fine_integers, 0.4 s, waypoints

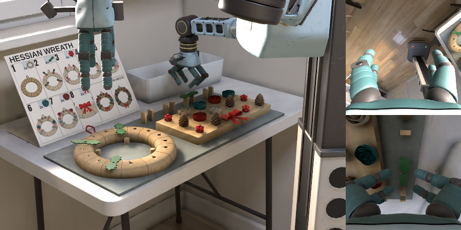R 198 -626 82, 0 1 -100, 71 -70 0, 37, tips 19 -26 111, 19 26 111, -19 26 111, -19 -26 111. L 427 305 443, 0 0 -100, 0 -100 0, 112, tips 19 66 131, 19 -66 131, -19 -66 131, -19 66 131. Base. Camera 341 1297 754, -4 -93 -37, -100 5 -1
19772,-62597,8214,-28933,-12140,-110,3669,1860,-2649,11079,1857,2640,11085,-1857,2648,11079,-1857,-2645,11083,42732,30514,44275,31409,1,-28,11170,1859,6607,13106,1857,-6609,13104,-1857,-6610,13104,-1857,6608,13104,0,0,0

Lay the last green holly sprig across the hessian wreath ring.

19337,-63210,4337,-29195,-11642,-32,3683,1861,-2658,11085,1857,2581,11006,-1857,2616,11000,-1857,-2656,11094,42747,30536,44265,31401,1,-32,11170,1859,6607,13106,1857,-6609,13104,-1857,-6610,13104,-1857,6608,13104,3,4,1
